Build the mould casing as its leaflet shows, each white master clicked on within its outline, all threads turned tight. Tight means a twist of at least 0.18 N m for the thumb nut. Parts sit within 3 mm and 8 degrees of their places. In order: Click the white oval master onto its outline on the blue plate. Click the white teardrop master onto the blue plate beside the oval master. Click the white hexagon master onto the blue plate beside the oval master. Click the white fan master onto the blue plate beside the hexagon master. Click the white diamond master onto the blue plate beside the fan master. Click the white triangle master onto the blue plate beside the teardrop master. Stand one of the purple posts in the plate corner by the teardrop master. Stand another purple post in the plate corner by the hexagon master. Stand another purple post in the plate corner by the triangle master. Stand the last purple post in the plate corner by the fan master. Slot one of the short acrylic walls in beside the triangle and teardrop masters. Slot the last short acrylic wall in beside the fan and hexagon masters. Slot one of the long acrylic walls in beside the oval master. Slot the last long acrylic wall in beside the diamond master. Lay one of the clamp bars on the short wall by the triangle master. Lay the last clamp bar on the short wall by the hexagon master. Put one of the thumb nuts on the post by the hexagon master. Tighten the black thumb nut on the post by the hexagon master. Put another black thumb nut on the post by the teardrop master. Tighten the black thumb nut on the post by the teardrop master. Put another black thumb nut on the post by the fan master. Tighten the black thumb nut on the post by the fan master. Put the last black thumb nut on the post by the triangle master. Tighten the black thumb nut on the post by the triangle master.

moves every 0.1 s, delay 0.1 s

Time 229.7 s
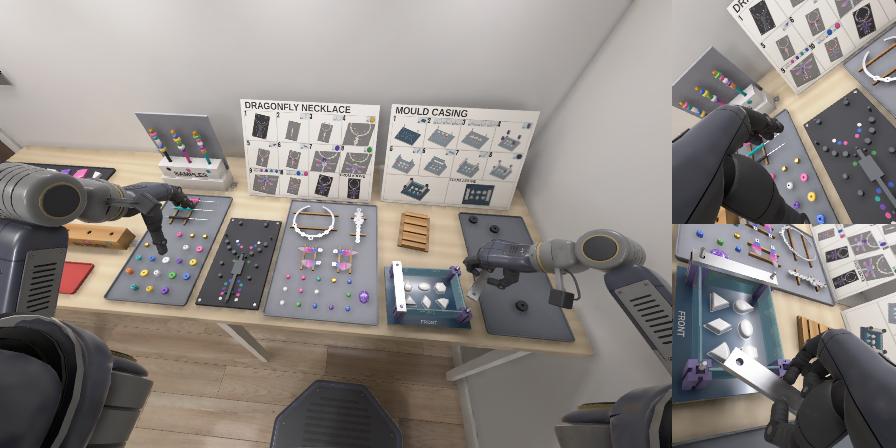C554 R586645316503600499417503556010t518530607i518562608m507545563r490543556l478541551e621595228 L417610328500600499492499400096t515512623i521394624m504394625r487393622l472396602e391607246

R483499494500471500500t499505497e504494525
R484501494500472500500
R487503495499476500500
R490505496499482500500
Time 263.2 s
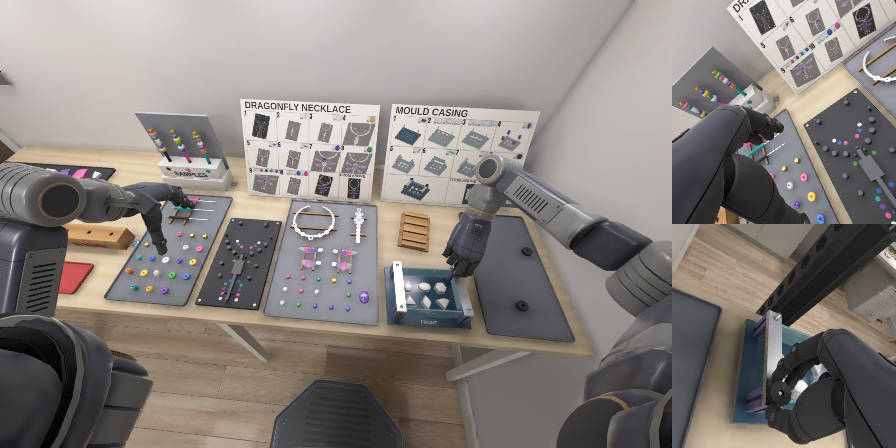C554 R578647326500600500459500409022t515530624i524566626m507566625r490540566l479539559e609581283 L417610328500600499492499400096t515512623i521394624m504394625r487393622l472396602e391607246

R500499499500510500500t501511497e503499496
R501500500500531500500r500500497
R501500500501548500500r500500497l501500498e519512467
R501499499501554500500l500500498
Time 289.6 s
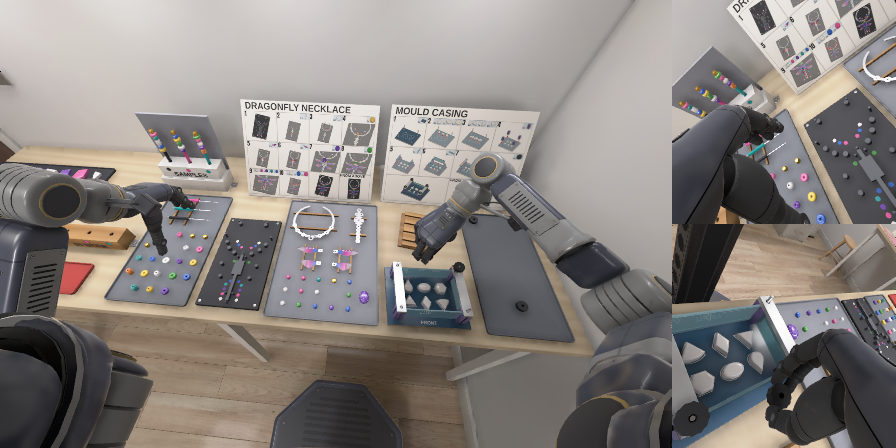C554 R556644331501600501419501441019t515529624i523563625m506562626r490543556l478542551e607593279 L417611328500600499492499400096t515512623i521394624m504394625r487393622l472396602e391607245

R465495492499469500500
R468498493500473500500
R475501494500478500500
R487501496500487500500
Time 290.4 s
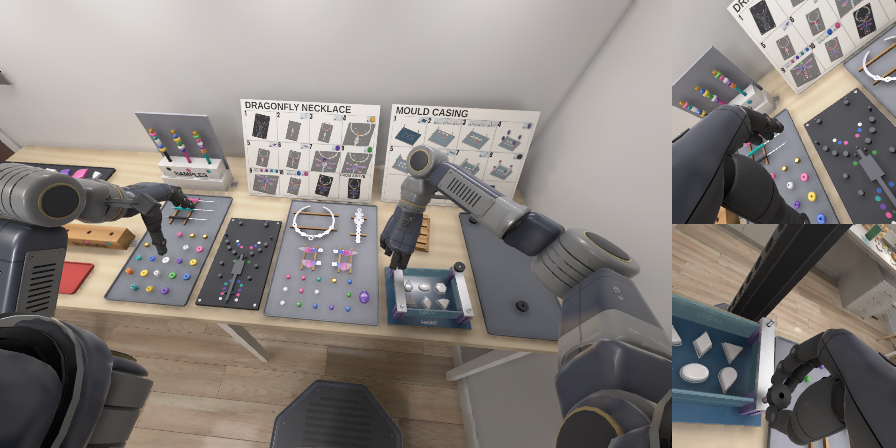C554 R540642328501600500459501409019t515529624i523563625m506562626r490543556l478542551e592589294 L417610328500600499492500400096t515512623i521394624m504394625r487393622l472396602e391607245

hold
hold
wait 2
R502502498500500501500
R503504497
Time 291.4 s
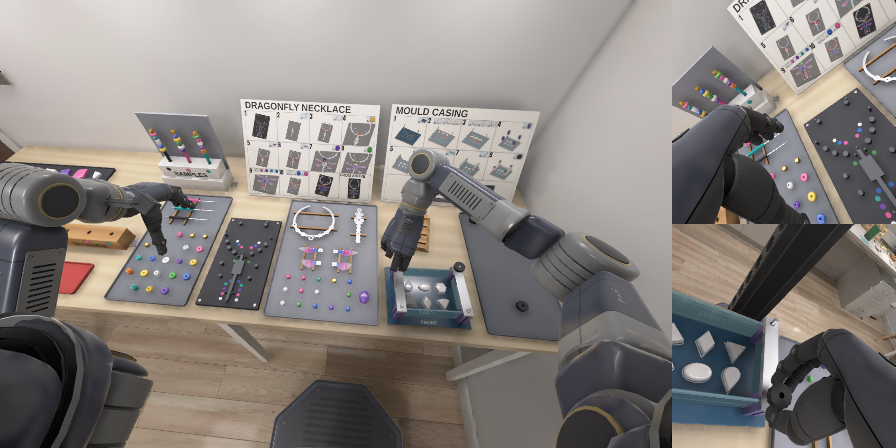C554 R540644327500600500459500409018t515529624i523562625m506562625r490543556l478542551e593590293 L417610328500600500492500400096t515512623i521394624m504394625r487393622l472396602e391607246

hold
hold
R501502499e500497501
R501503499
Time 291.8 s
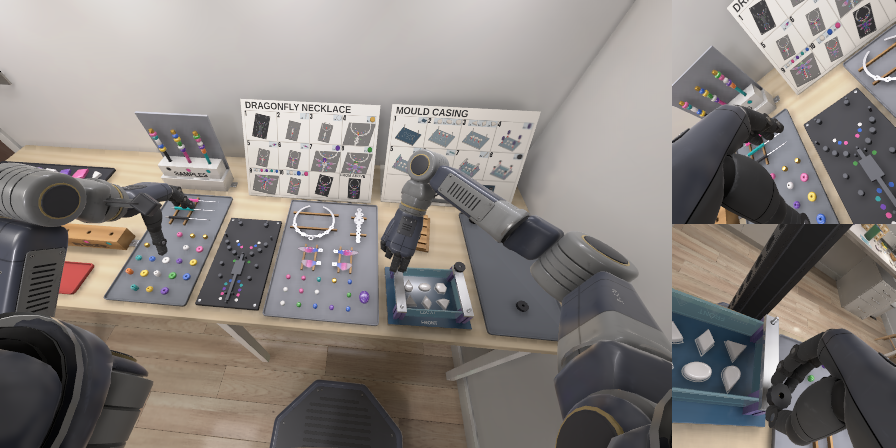C554 R540645327500600500459500409019t515529624i523562625m506562625r490543556l478542551e592591293 L417610328500600499492499400096t515512623i521394624m504394625r487393622l472396602e391607245

R501503499
R501503499500503500500t499513497i500495499
R501501499500522500500
R501500499500543500500e524517471
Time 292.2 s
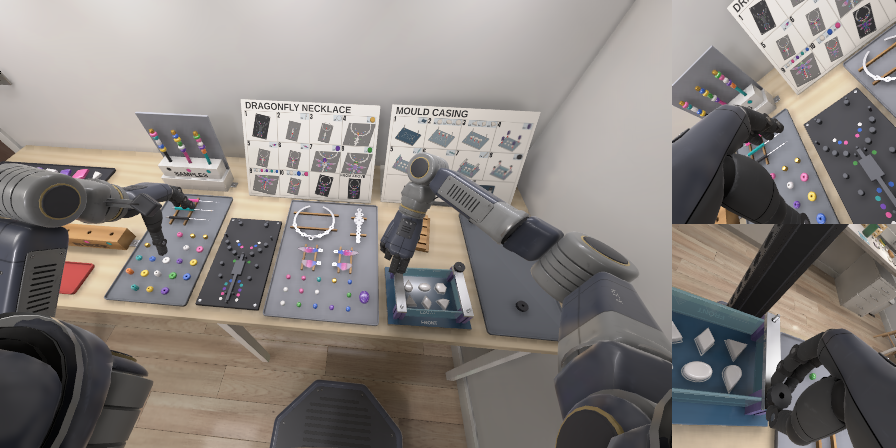C554 R540647327500600500457500410019t514529624i523563625m506563625r490543556l478542551e593591293 L417611328500600499492500400096t515512623i521394624m504394625r487393622l472396602e391607245

R502500498500552500500
R502499498500553500500e525522456
R501500499500553500500t503512497m500491497
R501500499500553500500e515522452
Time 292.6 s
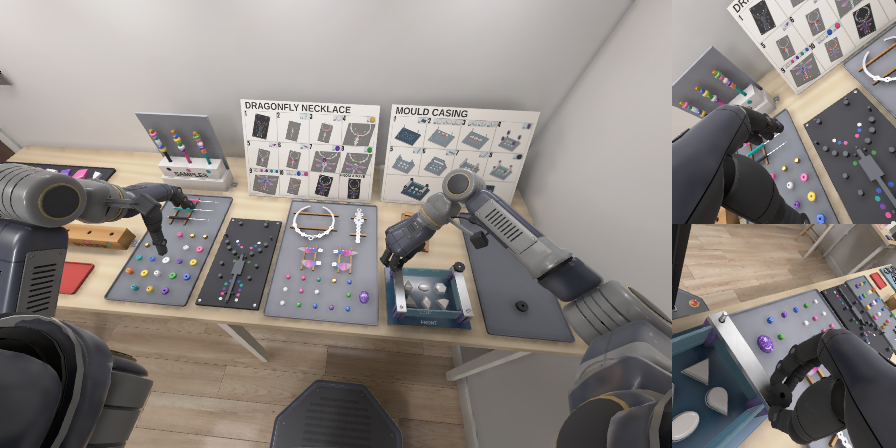C554 R540647327500600500405500470018t512530624i524562625m506564626r490543556l478542551e603599277 L417610328500600499492500400096t515512623i521394624m504394625r487393622l472396602e391607245

R501500499501553500500
R501500498500553500500
R501500498500553500500
R501500498500553500500
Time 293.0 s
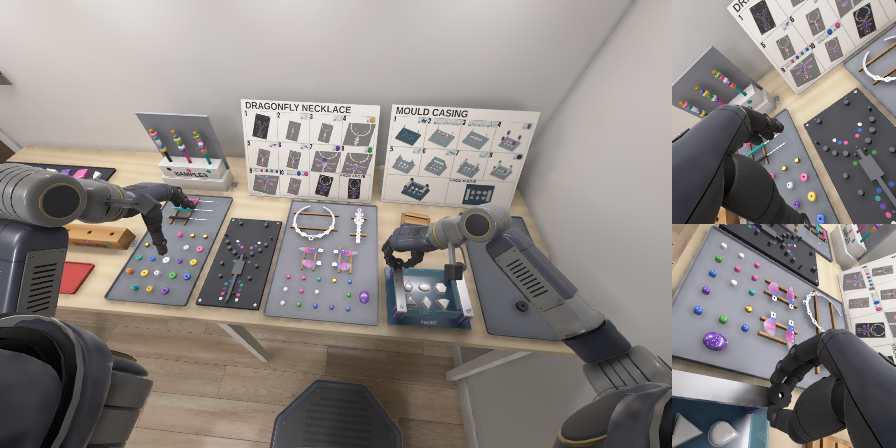C554 R540647327500600500412500548018t513530624i524563625m507564626r490543556l478542551e607609257 L417610328500600499492499400096t515512623i521394624m504394625r487393622l472396602e391607246

R500500498500553500500
R500500498500553499500t503512497i498494498
R500500499500554499500
R500500499499554499500e455524508
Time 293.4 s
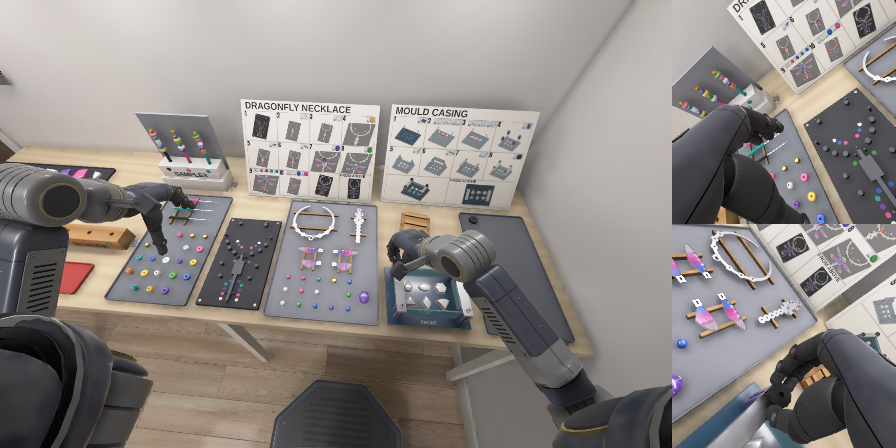C554 R540647327499600500474500597019t514530624i524563625m507563626r490543556l478542551e596622245 L417610328500600499492499400096t515512623i521394624m504394625r487393622l472396602e391607246

R501500498499552499500
R501500498499549499500e471506530
R501500498499549499500
R500500498499550499500t501511497m499493497
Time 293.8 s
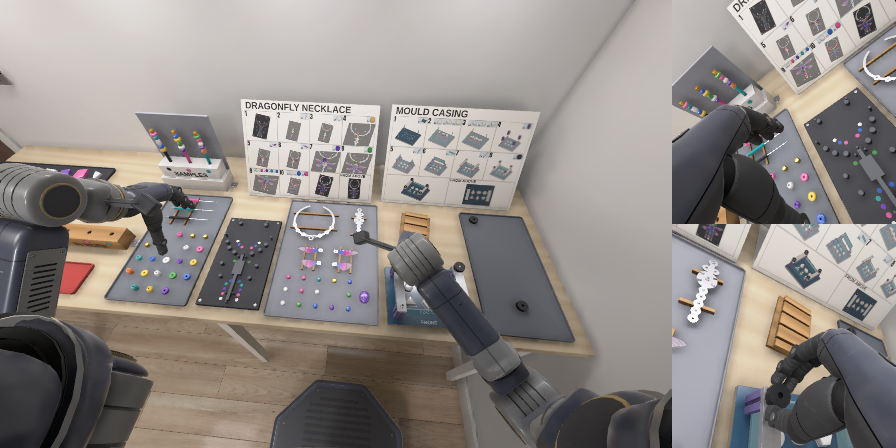C554 R540647327499600500550501587019t515529625i524563625m507563626r490543556l478542551e579629252 L417610328500600499492499400096t515512623i521394624m504394625r487393622l472396602e391607246

R500500498500536499500t500505499i500498500m500497499
R500500498500515499500t499500500i500501500m500501500
Rt500498500i500502500m500502500
Rt500497500i500503500m500503500
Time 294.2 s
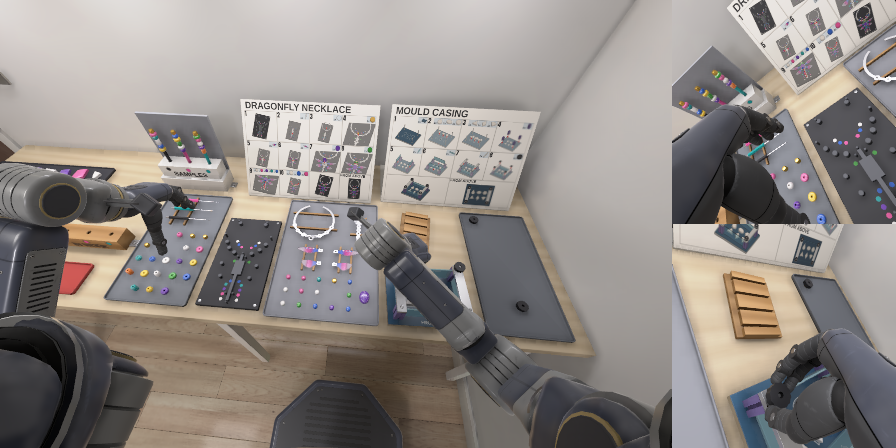C554 R540646327500600500581500559020t515529625i524564625m507564626r490543556l478542551e572628264 L417611328500600499492499400096t515512623i521394624m504394625r487393622l472396602e391607245

Rt500496500i500504500m500503500
Rm500503500
hold
R501499500500497500500m500502500r500498504l500498504
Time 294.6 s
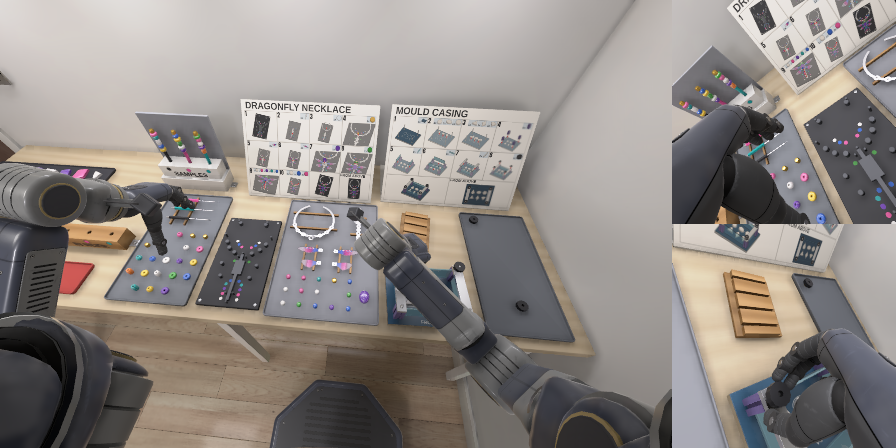C554 R540647327500600500581500559028t515525625i524568625m507568626r490543556l478542551e572627264 L417610328500600499492500400096t515512623i521394624m504394625r487393622l472396602e391607246

R501499500500490500500r500499503l500499503e507500495
R501499499500480500500r500498507l501498506
R501499499500465501500t500501500m500500499r500499504l501499503e515505470
R500500499500454501500r500500504l500500502e518506460
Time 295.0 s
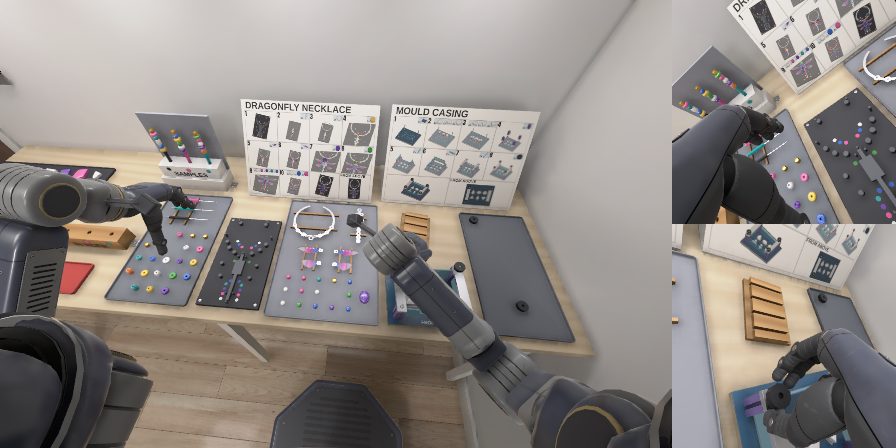C554 R540647327500600499565500576030t515524625i524569625m507569626r490541561l479540555e575628261 L417611328500600499492499400096t515512623i521394624m504394625r487393622l472396602e391607245

R501499498501450500500r500500502l500500502e520503461
R501498499501449500500r500500502
R500499499501449501500r500500502e536486484
R501500499501448501500r500500502l500500502
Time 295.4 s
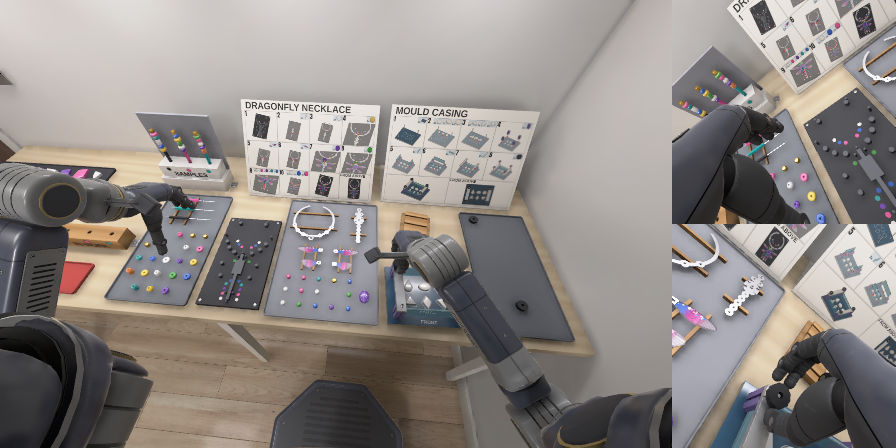C554 R540646328501600500495500600029t515525625i524569625m507569625r490541564l478539558e584629247 L417610328500600500492500400096t515512623i521394624m504394625r487393622l472396602e391607246

R502500499500448501500r500499501
R502499499500449501500r500499501
R501499500500449501500
R501499500500449501500l501500500
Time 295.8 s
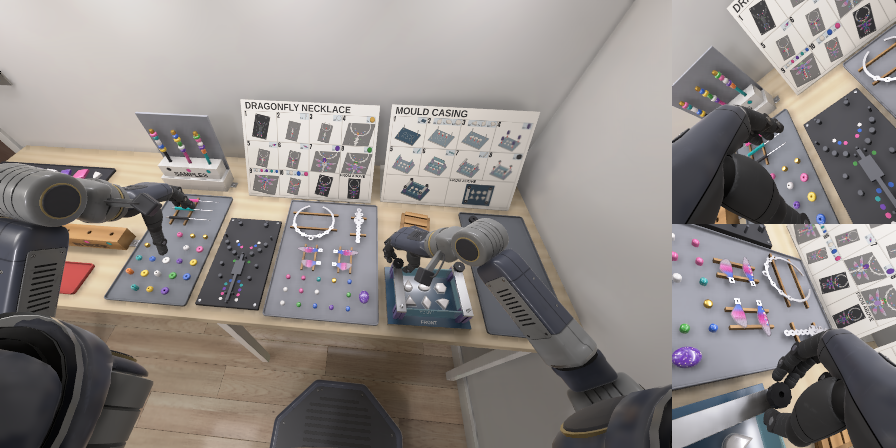C554 R540647327501600500426501567029t515525625i524569625m507569625r490540566l478539560e602617249 L417610328500600499492499400096t515512623i521394624m504394625r487393622l472396602e391607246

R501498500500449501500
R500498500500449501500
R500499500500449501500
R500499500500449501500
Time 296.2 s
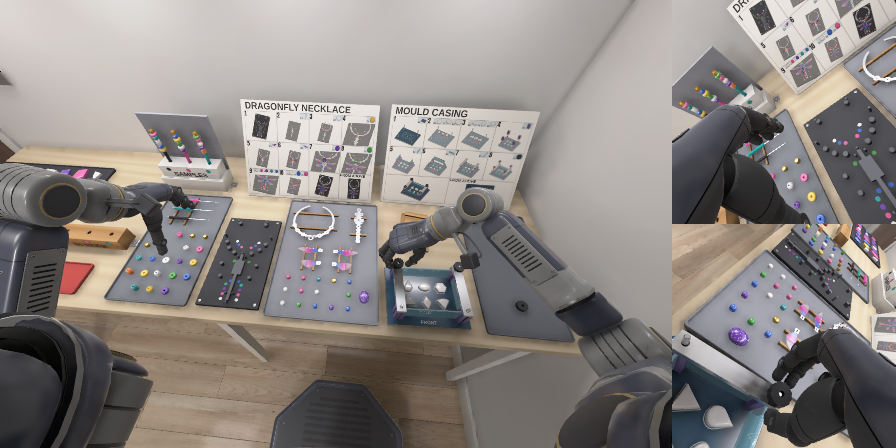C554 R540647327500600500400500496029t515525625i524569625m507569625r490540566l479539560e607605265 L417610328500600499492500400096t515512623i521394624m504394625r487393622l472396602e391607246

R500499500501449500500
R499499500501449500500e477475545
R499499499500449500500
R500499499500455500500
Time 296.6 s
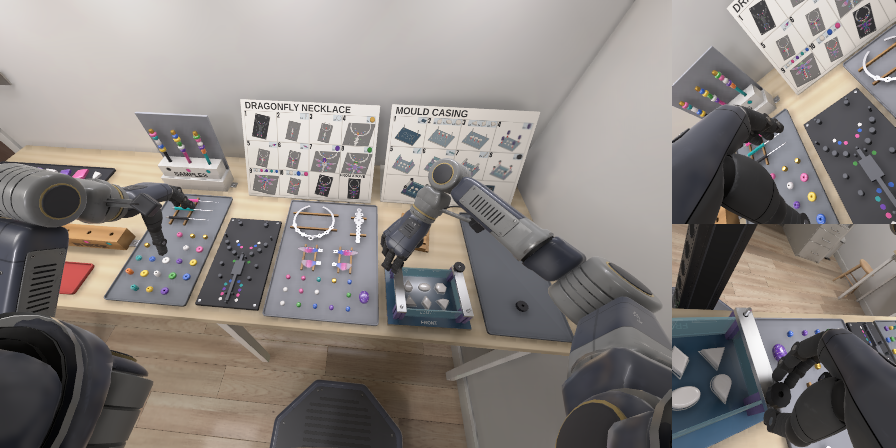C554 R540646328500600500432500427029t515525625i524569625m507569625r490540566l479539560e599595285 L417610328500600499492499400096t515512623i521394624m504394625r487393622l472396602e391607245

R500500499500475500500
R501500499
R502500499501499500500
Rt500506500i500495500m500496500
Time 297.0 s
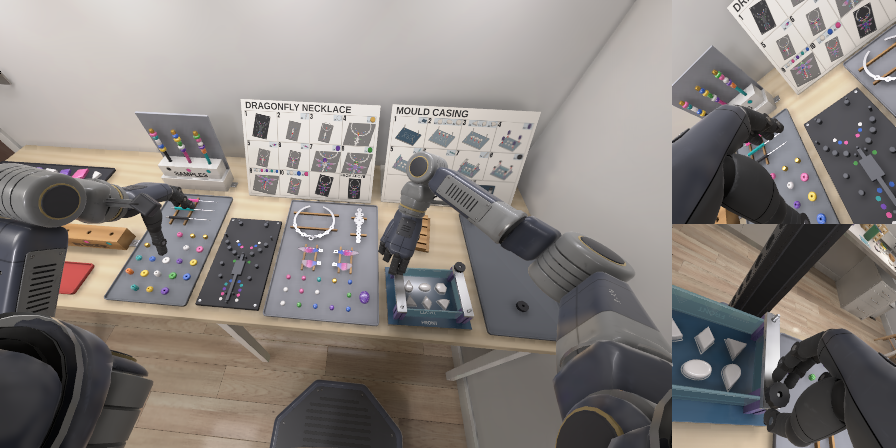C554 R540646328500600500459500409029t515525625i524569625m507569625r490540566l479539560e592591293 L417610328500600499492499400096t515512623i521394624m504394625r487393622l472396602e391607245

hold
Rt500506500i500495500m500496500
Rt500501500i500499500m500495500
Rt500505498i499497499m500498499
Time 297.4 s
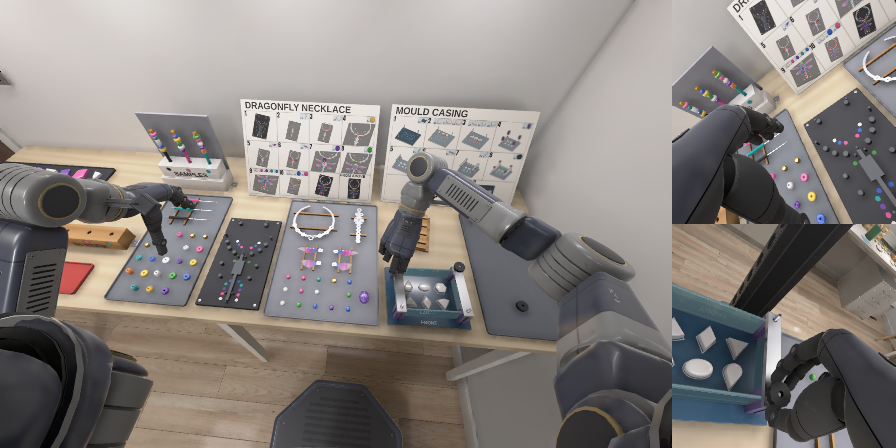C554 R540646328500600500459500409021t515529625i524565626m507565625r490540566l479539560e592591293 L417610328500600499492499400096t515512623i521394624m504394625r487393622l472396602e391607245

Rt501510497i499495499m500497499r500500497l500500498
Rt501512496i499494498m499497498
Rt501510498i499495499r500500497l501500497
R500499498500507500500r500500497
R500499498500527500500t501509498m500496499r500500497l501500498e516507484
